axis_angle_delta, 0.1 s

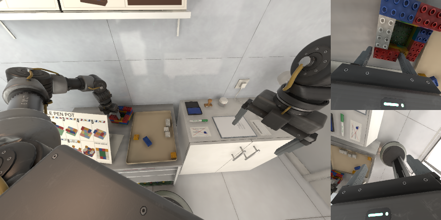R 381 -145 404, 0 0 -100, -51 -86 0, 110. L 451 582 64, 0 0 -100, 26 -97 0, 74. Base. Camera 124 32 686, 63 27 -73, 39 -92 0

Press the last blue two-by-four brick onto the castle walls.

right position: 0.0 0.0 0.0
left position: 0.0 0.0 0.6
base: 0.0 0.0 0.0
